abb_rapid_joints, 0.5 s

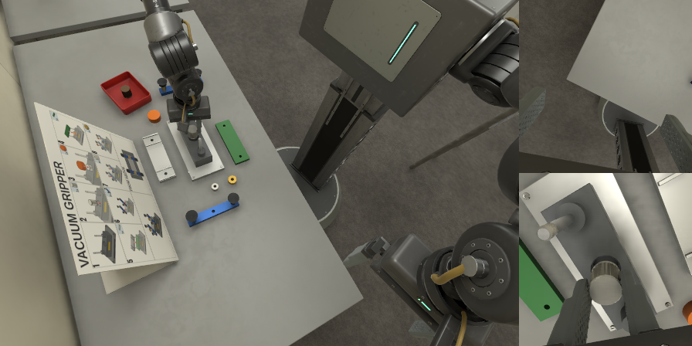R joints 87 33 -112 109 -68 -10 -75, 459 -238 101, 0 0 -100, 86 -51 0, 28. L joints 137 33 -133 95 -74 37 142, 533 342 434, 0 0 -100, 0 -100 0, 110. Torso joints 843. Base. Camera 714 206 840, -38 -25 -89, -73 67 12
T_ROB_R: MoveAbsJ [86.5,33.4,-112.2,109.1,-68.1,-10.2,-74.9], vmax, fine, tool0;
T_ROB_R: g_MoveTo 28.5;
T_ROB_L: MoveAbsJ [137.5,33.3,-133.3,94.6,-74.2,36.9,141.5], vmax, fine, tool0;
T_ROB_L: g_MoveTo 110.0;
Set_torso [843.1];
Set_base [0.0,0.0,0.0];

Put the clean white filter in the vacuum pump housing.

T_ROB_R: MoveAbsJ [85.5,33.3,-112.5,108.3,-67.4,-11.0,-75.7], vmax, fine, tool0;
T_ROB_R: g_MoveTo 22.6;
